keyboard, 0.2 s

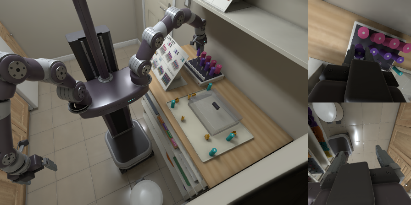R -481 697 160, 0 100 0, -86 0 -51, 94. L 354 684 1060, 25 95 17, 55 0 -84, 31. Base. Camera 840, 0 79 62, 100 0 0

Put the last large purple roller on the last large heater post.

L> d2 f9 w1 x31
